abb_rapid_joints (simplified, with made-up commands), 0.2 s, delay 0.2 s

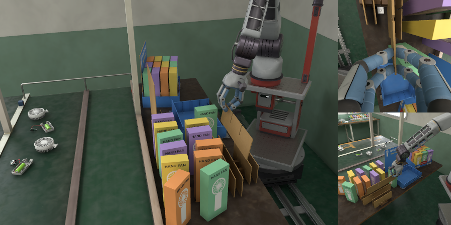R joints -5 25 108 -21 39 70, 855 -6 210, 18 -21 -96, 62 -74 28, 0, tips 18 -7 146, 18 7 146, -18 7 146, -18 -7 146. Torso joints 381. Base. Camera 1988 414 834, -75 -46 -47, -50 86 -4
MoveAbsJ [-5.0,24.9,107.9,-20.5,39.3,70.2], v10, fine, tool0;
g_MoveTo 0.0;
Set_thumb [18.4,-7.1,145.7];
Set_index [18.4,6.6,145.6];
Set_middle [-18.4,6.9,145.7];
Set_ring [-18.4,-6.7,145.6];
Set_torso [380.6];
Set_base [0.0,0.0,0.0];

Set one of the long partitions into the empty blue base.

MoveAbsJ [1.5,13.3,114.5,-14.0,43.4,58.0], v300, fine, tool0;
Set_thumb [18.4,5.4,139.4];
Set_index [18.4,-10.9,136.6];
Set_middle [-18.4,-10.6,136.8];
Set_ring [-18.4,10.8,136.7];
